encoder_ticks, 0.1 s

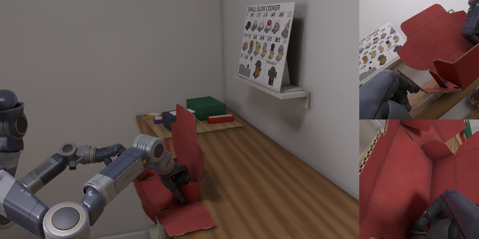R joints 30 72 -70 77 71 -66 -41, 610 -82 877, 35 -16 -92, 27 96 -6, 0, tips 12 34 125, 18 45 123, 6 46 62, -10 43 55, -22 42 51. L joints 68 -17 -42 125 54 -54 -58, 475 189 885, 71 -20 -67, -64 18 -74, 66, tips 15 12 123, 15 -95 127, 6 -43 75, -10 -40 66, -21 -39 59. Torso joints 472. Base. Camera 445 -1094 1421, 17 95 -28, 98 -19 -6
2386,2872,1256,2929,2851,1301,1578,0,12,34,125,18,45,123,6,46,62,-10,43,55,-22,42,51,2826,1856,1565,3470,2658,1435,1386,66,15,12,123,15,-95,127,6,-43,75,-10,-40,66,-21,-39,59,472,0,0,2048

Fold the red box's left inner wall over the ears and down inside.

2383,2862,1253,2913,2858,1305,1562,1,19,69,109,23,19,107,6,45,62,-11,42,56,-21,41,51,2826,1860,1561,3468,2654,1436,1391,67,15,13,123,16,-102,124,6,-44,75,-10,-40,66,-22,-39,60,471,0,0,2048
